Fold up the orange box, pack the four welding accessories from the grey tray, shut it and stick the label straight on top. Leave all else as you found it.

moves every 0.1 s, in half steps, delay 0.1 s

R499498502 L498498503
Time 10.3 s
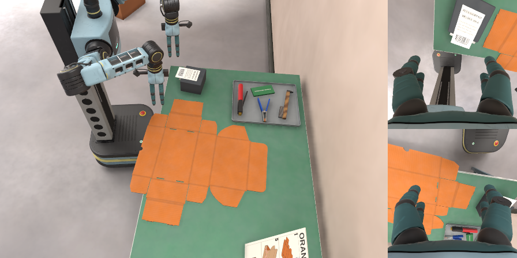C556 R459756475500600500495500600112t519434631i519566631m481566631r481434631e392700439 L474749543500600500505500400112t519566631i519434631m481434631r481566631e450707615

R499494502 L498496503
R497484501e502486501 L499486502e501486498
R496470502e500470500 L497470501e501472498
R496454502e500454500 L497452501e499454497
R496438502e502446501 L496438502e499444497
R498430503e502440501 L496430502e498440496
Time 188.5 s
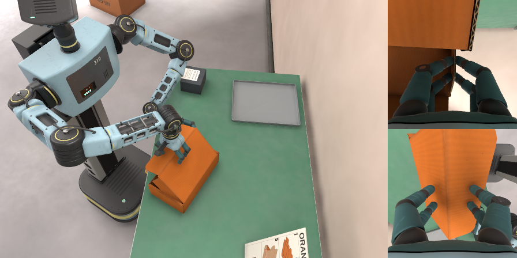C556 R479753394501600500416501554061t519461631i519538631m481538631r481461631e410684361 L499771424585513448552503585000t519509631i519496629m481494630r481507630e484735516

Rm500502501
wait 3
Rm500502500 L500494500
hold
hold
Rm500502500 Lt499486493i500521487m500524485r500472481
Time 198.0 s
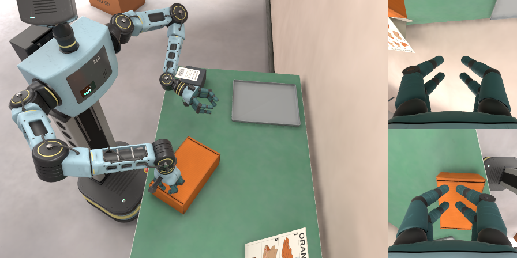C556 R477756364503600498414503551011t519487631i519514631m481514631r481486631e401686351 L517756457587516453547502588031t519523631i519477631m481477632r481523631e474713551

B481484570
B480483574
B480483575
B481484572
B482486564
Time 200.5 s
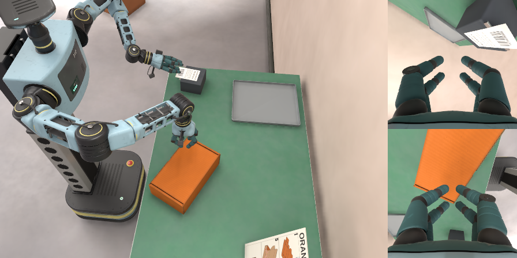C556 R490755409503600500401503510011t519487631i519514631m481514631r481486631e426686365 L479763521593537497482551584031t519523631i519477631m481477632r481523631e398707583

L438554574418472536500
L440552571418472536500
L454550561418472536500
L470546548421472536500
L485532529443480527500e476494500
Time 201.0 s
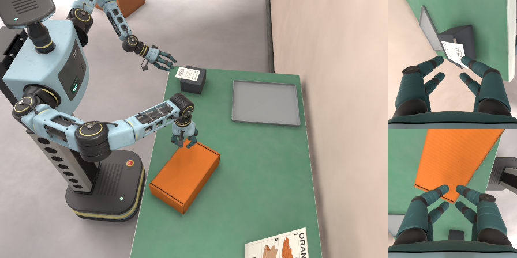C556 R490755409503600500401503510011t519487631i519514631m481514631r481486631e426686365 L469774535583555488454579540031t519523631i519477631m481477632r481523631e382696585

L493518514467488517500
hold
hold
hold
hold
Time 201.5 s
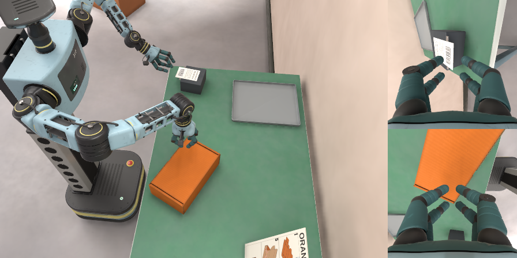C556 R490755409503600500401503510011t519487631i519514631m481514631r481486631e426686365 L467778539577560480442580515031t519523631i519477631m481477632r481523631e379695585

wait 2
L511510495t500496500i500504500m500506499r500494499
L521522490
L532530488500502500500t500496500i500504500m500506500r500494500
L536532486t500496500i500504500m500505500r500495500
L541528486t500496500i500504500
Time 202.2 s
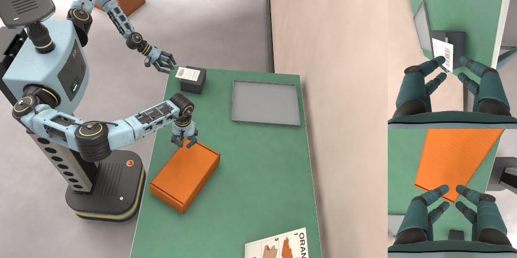C556 R490755409503600499401503510011t519487631i519514631m481514631r481486631e426686365 L470781538577560480442580515024t519520631i519480631m481481631r481518631e382698585

L539522485t500496500i500504500m500505500r500495500
L528512490t500496500i500504500m500505500r500495500
L514502493t500496500i500504500m500505500r500495500
L504496498t500496500i500504500m500505500r500495500
Lt500496500i500504500m500505500r500495500
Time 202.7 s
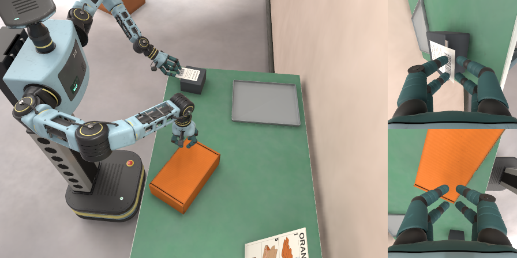C556 R490755409503600499401503510011t519487631i519514631m481514631r481486631e426686365 L477785536577560480442580516012t519514631i519485631m481488631r481512631e390702585

Lt500496500i500504500m500505500r500495500
Lt500496500i500504500m500505500r500495500
Lt500495500i500504500m500501500
L499500497500502500500t500495500i500499500m500500499r500498499
Lt500498499i500503498m500506497r500494497
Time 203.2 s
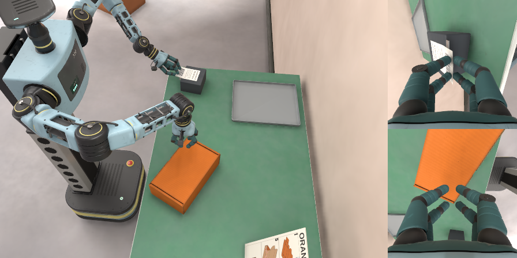C556 R490755409503600500401503510011t519487631i519514631m481514631r481486631e426686365 L477785536577560480442580516001t519508631i519490631m481491632r481508632e390702585

Lt500495497i500511495m500514494r500488494
Lt500491494i500518491m500521490r500482490
Lt500489494i500518491m500522489r500481490
R503498492501502498500 L498498499i500516492
R528494466497518493500 L499492497500500500500t500490495m500520490
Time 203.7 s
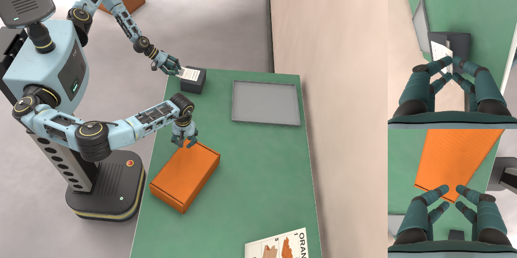C556 R490755409503600500401503510011t519487631i519514631m481514631r481486631e426686365 L477785536577560479442580516000t519506630i519493630m481493631r481506631e390702585

R557490432496534488500 L502480497
R582490406494548484500 L505464496
R595494390495556479500 L511448495
R597502387493558478500 L514432493
R593508394493556478500e524524540 L517420492
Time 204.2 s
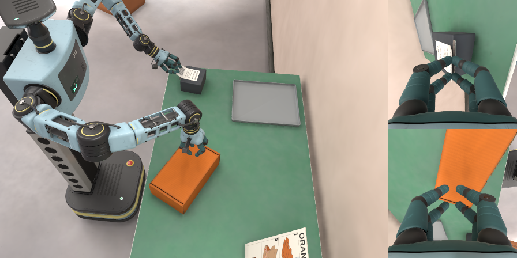C556 R501754397509599496405510530011t519487631i519514631m481514631r481486631e427687366 L478781535577560479442580516000t519505629i519493630m481494631r481505630e388700585

R567508422494542484500 L514410493
R537504455495524489500 L512404489
L508416455
L507434413
L509458376
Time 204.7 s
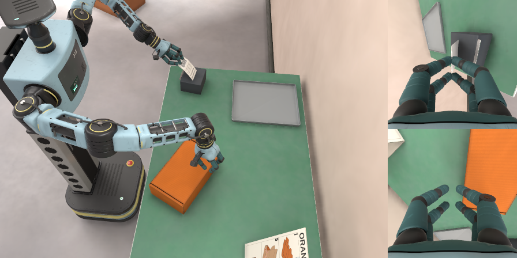C556 R513755383517598489418520553011t519487631i519514631m481514631r481486631e430690371 L481764533577560479442580516000t519505629i519493630m481494631r481505630e384696585

L510472360
R499500497 L512484354498502496500
L510490352497506493500e619556459
L505494352496508492500
L503496352495510489500t500493497m500520489
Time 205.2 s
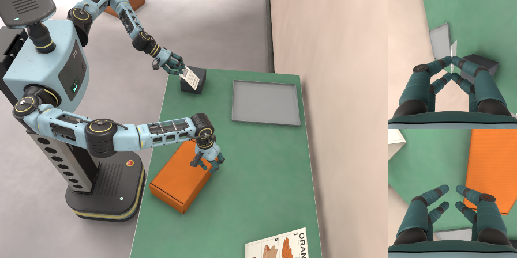C556 R514756382517598489418521553011t519487631i519514631m481514631r481486631e430690371 L484758507577560478443580516000t519505629i519493630m481494631r481505630e401705582

L498498352495512489500
L498498352495512489500
L497498351495512489500e596554410
L494498351495512489500e590550399
L493498353495512489500e581546393
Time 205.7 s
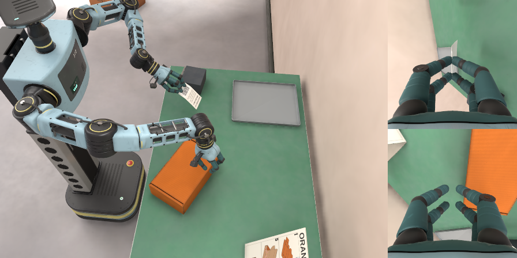C556 R514755382517598489418521553011t519487631i519514631m481514631r481486631e430690371 L484758478579554471449584518000t519505629i519493630m481494631r481505630e422717567

L491496352495512489500e571544386
L493496353495512489500e560540381
L495496352497512491500e551536378
L497498354497512491500e543528375
L497498354496512492500e534524374
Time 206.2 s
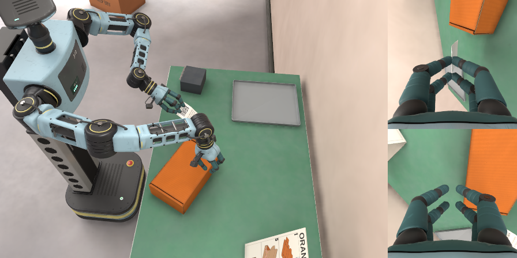C556 R514755382517598489418521553011t519487631i519514631m481514631r481486631e430690371 L483758449580547464456588519000t519505629i519493630m481494631r481505630e436725545

L502498354494510491500e525518372
L503500355494510491500e515516373
L506502355495510489500e506510372
L508504356497512491500e497508375
L509508357495514489500e489504377
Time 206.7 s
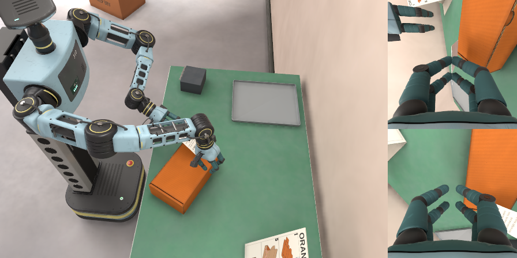C556 R514755382517598489418521553011t519487631i519514631m481514631r481486631e430690371 L484758420580542457463591519000t519505629i519493630m481494631r481505630e441729520

L510512367494516487500e482502387
L509510405495514489500
L504506447
hold
hold
